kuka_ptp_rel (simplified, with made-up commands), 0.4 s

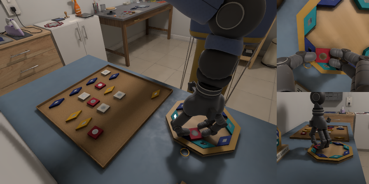R joints 102 19 -114 97 -68 8 43, 766 -14 29, 0 0 -100, -57 82 0, 33, tips 0 -28 159, 15 27 160, -15 27 160. Torso joints 638. Camera 1103 -26 461, -67 -38 -64, -46 89 -5

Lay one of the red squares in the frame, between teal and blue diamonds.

PTP_REL {A1 -0.25, A2 -0.09, A3 -0.09, A4 -0.33, A5 0.12, A6 -0.13, A7 -0.21}
GRIP(18.7)
SET_thumb({thumb_x 0.0, thumb_y 0.0, thumb_z 1.0})
SET_index({index_x 0.0, index_y 1.4, index_z 0.8})
